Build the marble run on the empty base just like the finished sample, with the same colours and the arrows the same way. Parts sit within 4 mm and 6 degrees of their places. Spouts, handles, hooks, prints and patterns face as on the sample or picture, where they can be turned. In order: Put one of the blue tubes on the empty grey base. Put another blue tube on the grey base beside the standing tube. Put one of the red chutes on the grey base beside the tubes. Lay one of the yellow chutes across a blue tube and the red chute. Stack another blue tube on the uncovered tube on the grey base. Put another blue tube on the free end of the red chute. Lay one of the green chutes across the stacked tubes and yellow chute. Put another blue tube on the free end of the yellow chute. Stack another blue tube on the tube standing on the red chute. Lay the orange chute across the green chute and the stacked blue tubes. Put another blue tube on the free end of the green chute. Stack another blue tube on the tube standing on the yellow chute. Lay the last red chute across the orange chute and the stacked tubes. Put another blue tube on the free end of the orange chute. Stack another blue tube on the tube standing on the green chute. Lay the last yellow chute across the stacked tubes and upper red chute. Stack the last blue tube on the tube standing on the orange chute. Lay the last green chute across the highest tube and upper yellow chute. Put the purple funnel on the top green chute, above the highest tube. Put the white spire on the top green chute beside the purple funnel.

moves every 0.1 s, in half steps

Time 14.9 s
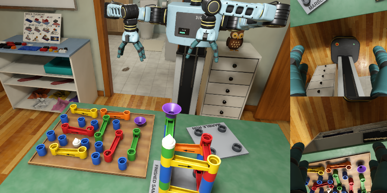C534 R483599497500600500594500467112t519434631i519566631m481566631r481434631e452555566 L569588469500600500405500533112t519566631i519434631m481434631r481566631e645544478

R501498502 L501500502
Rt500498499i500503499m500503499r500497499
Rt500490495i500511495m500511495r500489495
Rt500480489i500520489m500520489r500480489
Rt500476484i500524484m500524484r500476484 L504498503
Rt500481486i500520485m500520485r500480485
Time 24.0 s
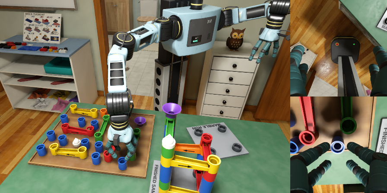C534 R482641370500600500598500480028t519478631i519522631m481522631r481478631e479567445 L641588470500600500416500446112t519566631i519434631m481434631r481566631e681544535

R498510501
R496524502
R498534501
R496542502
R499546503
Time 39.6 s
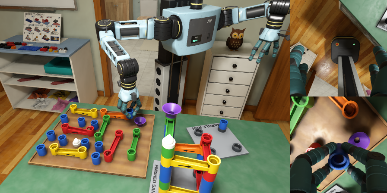C534 R488636423499600500583500556006t519490630i519512630m481511630r481489630e454565491 L641588470500600500416500446112t519566631i519434631m481434631r481566631e681544535

R645496489499504498500e516506413
R646498491e523508405
R646498491e532506396
R646496491501504497500e543504390
R646498491
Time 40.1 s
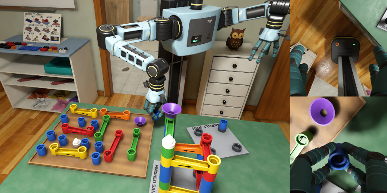C534 R517636420500600500584500554006t519490630i519512630m481511630r481489630e459566472 L641588470500600500416500446112t519566631i519434631m481434631r481566631e681544535

R646498491499504498500
R643498490499504498500
R641498491
R632500491
R622504493499502498500
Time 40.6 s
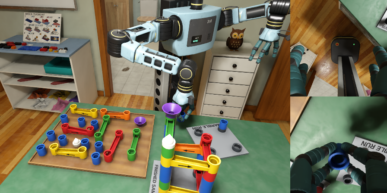C534 R544636418500600500585500552006t519490630i519512630m481511630r481489630e474566450 L641588470500600500416500446112t519566631i519434631m481434631r481566631e681544535

R607510495
R592518496499502498500
R574522496499502498500
R559524497
R544522498
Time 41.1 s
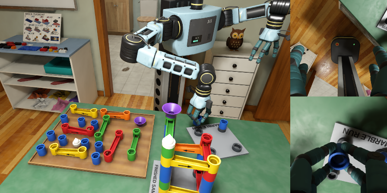C534 R561640417500600500586500551006t519490630i519512630m481511630r481489630e489567438 L641588470500600500416500446112t519566631i519434631m481434631r481566631e681544535

R531516500
R518510500
hold
hold
R501498502
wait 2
R501506502
